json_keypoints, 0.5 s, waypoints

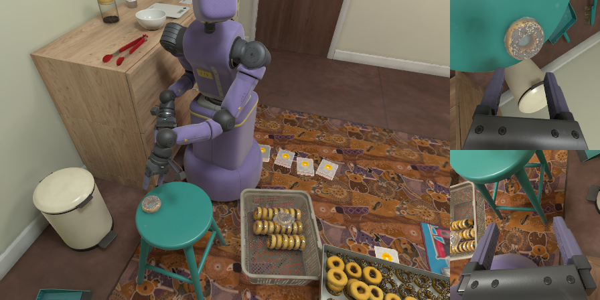R 326 -104 482, 71 35 -62, 34 -93 -13, 68. L 535 -14 491, 42 -15 -89, 84 -31 45, 49. Camera 978 451 1252, -65 -29 -70, -43 90 2
{"right": {"points": [241.1, -145.7, 555.6, 310.7, -63.1, 487.2, 341.0, -144.9, 475.9]}, "left": {"points": [483.7, 4.1, 598.6, 563.5, -24.7, 507.0, 505.9, -3.3, 475.9]}}

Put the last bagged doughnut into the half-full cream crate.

{"right": {"points": [241.2, -145.6, 555.6, 310.7, -63.0, 487.2, 341.1, -144.8, 475.8]}, "left": {"points": [492.6, 18.2, 550.5, 572.4, -10.8, 459.1, 514.9, 10.6, 427.9]}}
